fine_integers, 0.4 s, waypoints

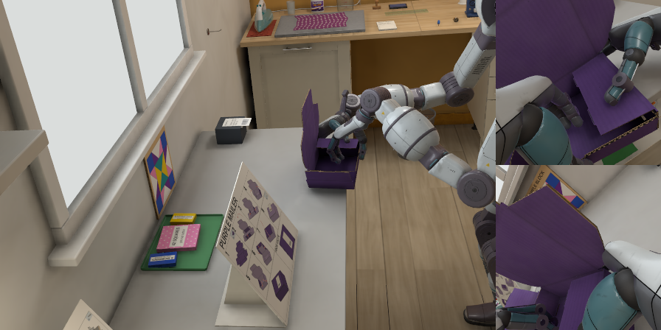R 658 -79 891, -15 97 -19, 97 10 -24, 119, tips 22 -10 152, 30 129 153, 6 130 154. L 578 3 885, -11 0 -99, -99 9 11, 57, tips 21 -21 153, 30 -94 154, 6 -104 155. Base. Camera 580 1923 1941, 17 -86 -48, -98 -13 -11
65781,-7873,89089,-13600,-12406,-8418,11875,2193,-965,15166,2992,12930,15335,574,12971,15420,57840,293,88519,20621,-22637,-1117,5730,2137,-2140,15295,2956,-9407,15412,588,-10413,15452,0,0,0

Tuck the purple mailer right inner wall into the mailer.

65641,-7850,88834,-13606,-12428,-8446,11725,1951,-763,15191,2993,12902,15342,575,12962,15412,57928,30,91037,20031,-23126,-1032,5683,2122,-1895,15289,2957,-9648,15491,590,-9636,15456,5,-3,-1
